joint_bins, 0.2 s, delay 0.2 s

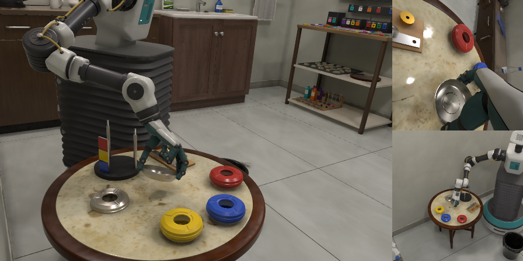R joints -4 61 106 46 -51 -14, 439 -502 575, -6 -37 -93, 88 42 -22, 90, tips 15 -6 124, 24 100 125, 6 100 125, -10 43 55, -22 42 51. Torso joints 138. Base. Camera 791 -1237 1030, -30 87 -38, 93 35 6

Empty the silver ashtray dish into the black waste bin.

122 130 121 137 147 145 201 128 128 128 128 128 128 128 128 128 128 128 128 128 128 128 128 128 128 128
